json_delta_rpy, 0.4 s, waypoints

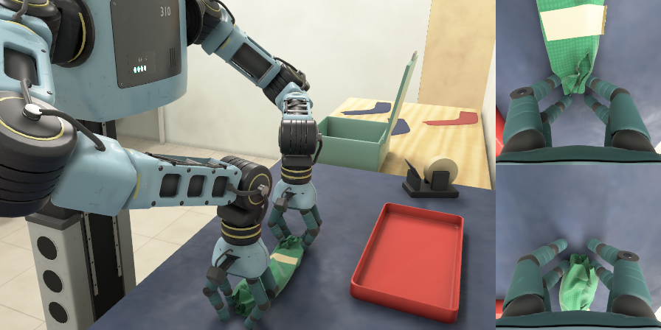R 370 -154 15, 0 0 -100, -100 0 0, 27, tips 19 -23 131, 19 20 131, -19 24 131, -19 -21 131. L 371 94 15, 0 0 -100, -100 0 0, 25, tips 19 12 131, 19 -29 131, -19 -17 131, -19 17 131. Base. Camera 623 -688 485, -39 85 -35, 91 42 1

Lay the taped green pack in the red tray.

{"right": {"position": {"x": 0.3, "y": -0.1, "z": -1.1}, "grip": 0.11, "thumb": {"thumb_x": 0.0, "thumb_y": 7.9, "thumb_z": 0.0}, "index": {"index_x": 0.0, "index_y": -7.8, "index_z": 0.0}, "middle": {"middle_x": 0.0, "middle_y": -8.8, "middle_z": 0.0}, "ring": {"ring_x": 0.0, "ring_y": 7.8, "ring_z": 0.0}}, "left": {"position": {"x": 0.2, "y": 0.0, "z": -1.2}, "rotation": {"roll": -0.1, "pitch": 0.0, "yaw": 0.0}, "grip": 0.16, "thumb": {"thumb_x": 0.0, "thumb_y": -7.3, "thumb_z": 0.0}, "index": {"index_x": 0.0, "index_y": -0.3, "index_z": 0.0}, "middle": {"middle_x": 0.0, "middle_y": 7.6, "middle_z": 0.0}, "ring": {"ring_x": 0.0, "ring_y": -7.6, "ring_z": 0.0}}, "base": {"forward": -0.1, "left": 0.1, "turn_left": 0.0}}
